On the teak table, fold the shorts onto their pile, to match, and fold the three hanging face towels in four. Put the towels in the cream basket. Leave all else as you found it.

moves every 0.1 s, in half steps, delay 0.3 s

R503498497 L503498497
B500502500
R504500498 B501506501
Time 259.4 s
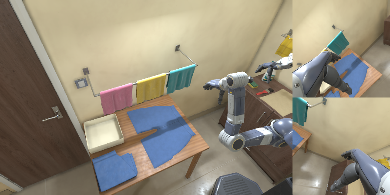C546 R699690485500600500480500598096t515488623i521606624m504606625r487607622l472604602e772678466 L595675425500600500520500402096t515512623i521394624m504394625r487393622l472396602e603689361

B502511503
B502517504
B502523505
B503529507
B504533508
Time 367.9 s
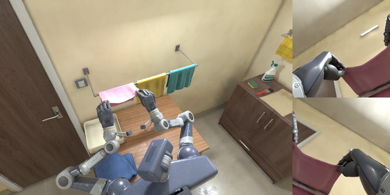C546 R485681437442503582499400503000t515541625i522555627m502549626r487547622l473549610e568747437 L442682416474503597501600498000t515461625i521447626m503449628r488453622l472451609e391743336

R503466497e500468500 L503466497e500466500
R503460497e500462500 L503460497e501460501
R503450497e500452500 L503450497e501452501
R501444499e497448500 L501444499e501448501
R503442497e496448499 L503442497e503448503
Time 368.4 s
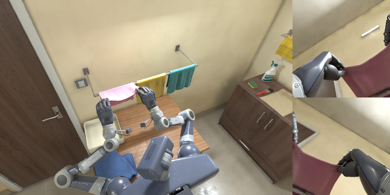C546 R485676437442503582499400503000t515541625i522555627m502549626r487547622l473549610e568742437 L442676416474502597501600498000t515461625i521447626m503449628r488453622l472451609e391738336

R501454496e497456500 L501452496e500458503
R503456497e499458501 L501456496e500460503
R501454499e500458500 L501456499e500456500
R501454499e500456500 L503454497e501456501
R503456497e500458500 L503454497e500458503
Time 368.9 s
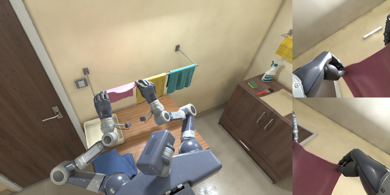C546 R485662437442503582499400503000t515541625i522555627m502549626r487547622l473549610e568728437 L442662416474503597501600498000t515461625i521447626m503449628r488453622l472451609e391724336

R503456497e500458500 L503456497e500458503
R503456497e500458500 L503456497e500456500
R503454497e500456500 L503454497e500456500
R503454497e500456500 L501454499e501456501
R503454497e499456501 L501454499e501456501
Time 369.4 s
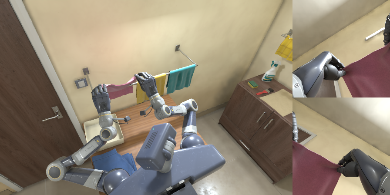C546 R485650437442503582499400503000t515541625i522555627m502549626r487547622l473549610e568716437 L442650416474503597501600498000t515461625i521447626m503449628r488453622l472451609e391712336

R503454497e499458501 L501454496e501458501
R503454497e499458501 L501454496e501458501
R503454497e500456500 L503454497e501456501
R503456497e500458500 L503456497e501458501
R503460497e500462500 L503462497e500462500
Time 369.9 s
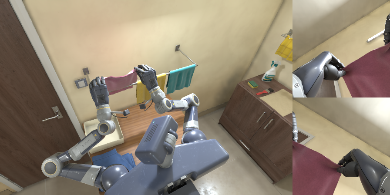C546 R485637437442503582499400503000t515541625i522555627m502549626r487547622l473549610e568704437 L442637416474503597501600498000t515461625i521447626m503449628r488453622l472451609e391700336

R501468499e501466501 L503468497e499466499
R501480499e503476500 L501478499e501476501
R503490497 L501488499e500488500
Le500498500
hold
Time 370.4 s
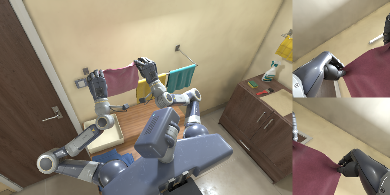C546 R485627437442503582499400503000t515541625i522555627m502549626r487547622l473549610e568692437 L442627416474502597501600498000t515461625i521446626m503449628r488453622l472451609e391689336

hold
hold
L501498496
hold
hold
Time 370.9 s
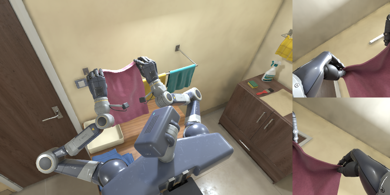C546 R485627437442503582499400503000t515541625i522555627m502549626r487547622l473549610e568691437 L442627416474503597501600498000t515461625i521447626m503449628r488453622l472451609e391687336

L503498497
hold
hold
hold
hold
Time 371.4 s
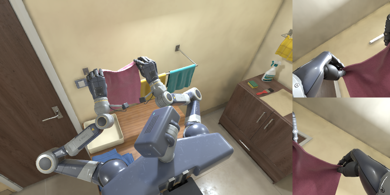C546 R485627437442503582499400503000t515541625i522555627m502549626r487547622l473549610e568691437 L441627416474503597501600498000t515461625i521446626m503449628r488453622l472451609e391687336

hold
hold
hold
hold
hold
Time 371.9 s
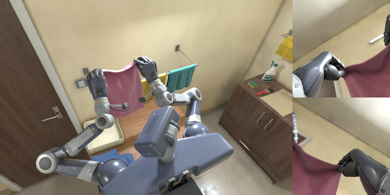C546 R485627437442503582499400503000t515541625i522555627m502549626r487547622l473549610e568691437 L442627416474503597501600498000t515461625i521446626m503449628r488453622l472451609e391687336

hold
hold
hold
hold
hold
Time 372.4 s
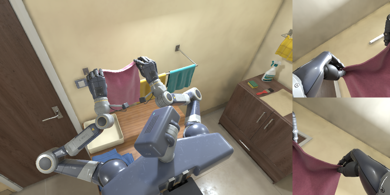C546 R485627437442503582499400503000t515541625i522555627m502549626r487547622l473549610e568691437 L442627416474503597501600498000t515461625i521446627m503449628r488453622l472451609e391687336

hold
hold
hold
hold
hold
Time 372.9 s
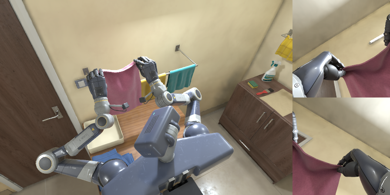C546 R485627437442503582499400503000t515541625i522555627m502549626r487547622l473549610e568691437 L442627416474503597501600498000t515461625i521446627m503449628r488453622l472451609e391687336

hold
hold
hold
hold
hold
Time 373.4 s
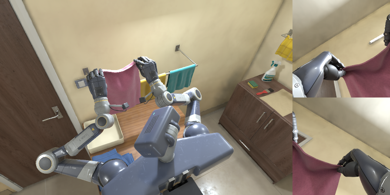C546 R485627437442503582499400503000t515541625i522555627m502549626r487547622l473549610e568691437 L442627416474503597501600498000t515461625i521446627m503449628r488453622l472451609e391687336

hold
hold
hold
hold
hold
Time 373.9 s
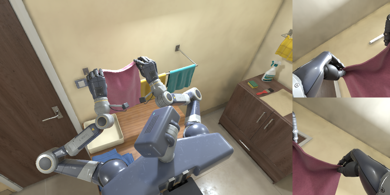C546 R485627437442503582499400503000t515541625i522555627m502549626r487547622l473549610e568691437 L442627416474503597501600498000t515461625i521446627m503449628r488453622l472451609e391687336

hold
hold
hold
hold
hold
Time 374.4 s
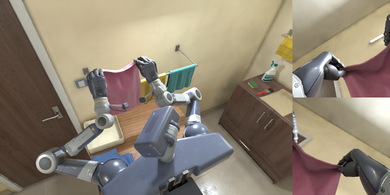C546 R485627437442503582499400503000t515541625i522555627m502549626r487547622l473549610e568691437 L442627416474503597501600498000t515461625i521446627m503449628r488453622l472451609e391687336

hold
hold
Le503516517
Le507536537
Le508538538
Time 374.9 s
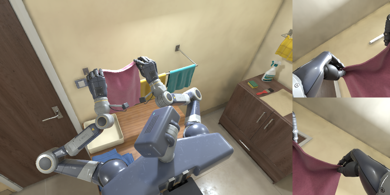C546 R485627437442503582499400503000t515541625i522555627m502549626r487547622l473549610e568691437 L442627416474503597501600498000t515461625i521446627m503449628r488453622l472451609e391687336

Le508522524
hold
hold
L501498496500500500500
hold
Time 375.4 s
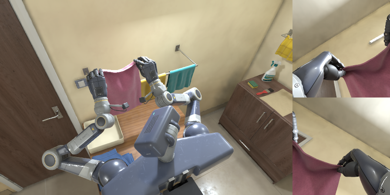C546 R485627437442503582499400503000t515541625i522555627m502549626r487547622l473549610e568691437 L442627416474503596501600498000t515461625i521446627m503449628r488453622l472451609e392693342

hold
B499497502
B497489505
B495480510
B492470515
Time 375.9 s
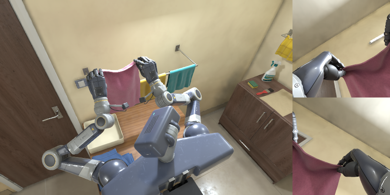C546 R485627437442503582499400503000t515541625i522555627m502549626r487547622l473549610e568691437 L441627416474503596501600498000t515461625i521446627m503449628r488453622l472451609e392693342

B490461519
B488453523
L511498500 B487447526
B486442529
B485439531
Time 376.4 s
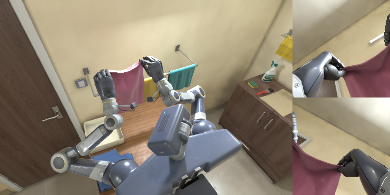C546 R494626437438503579498400503000t515541625i522555627m502549626r487547622l473549610e577691442 L451627415469503595502600498000t515461625i521446627m503449628r488453622l472451609e405693340

B484437532
B484436533
B485436532
B485438531
B486442529
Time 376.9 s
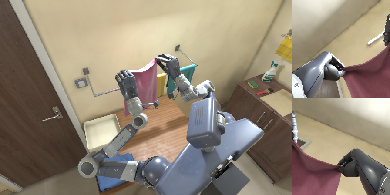C546 R514627442430503571498400502000t515541625i522555627m502549626r487547622l473549610e594691455 L474627414458503591502600498000t515461625i521446626m503449628r488453622l472451609e435693334

B487448526
B488454523
B490462520
B492470515
B495479510
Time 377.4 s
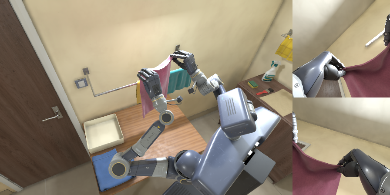C546 R534627449422503563498400502000t516541625i522555627m502549626r487547622l473549610e611691470 L497627417449503586502600498000t515461625i521447626m503449628r488453622l472451609e467694332

B497489506
hold
hold
hold
hold
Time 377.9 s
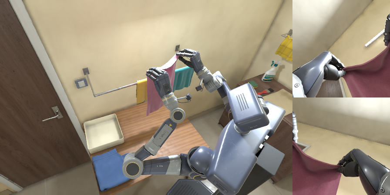C546 R541627452420503559498400502000t516541625i522555627m502549626r487547622l473549610e618691477 L506627418445503583502600498000t515461625i521447626m503449628r488453622l472451609e481694332

hold
hold
hold
hold
hold
